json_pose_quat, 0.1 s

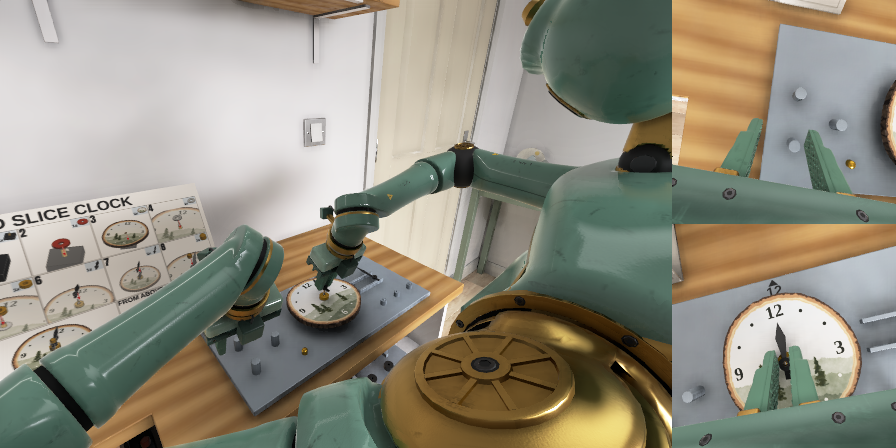R 527 -15 86, 42 0 -91, -1 -100 -1, 13. L 485 206 92, 40 -3 -92, -9 -100 0, 45. Base. Camera 85 354 483, 68 -61 -41, -66 -75 3
{"right": {"position": [0.527, -0.015, 0.086], "rotation": [0.002, -0.976, 0.005, -0.215], "gripper": 0.013}, "left": {"position": [0.485, 0.206, 0.092], "rotation": [0.008, 0.978, -0.042, 0.206], "gripper": 0.045}, "base": [0.000, 0.000, 0.000]}

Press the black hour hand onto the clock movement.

{"right": {"position": [0.527, -0.016, 0.082], "gripper": 0.008}}
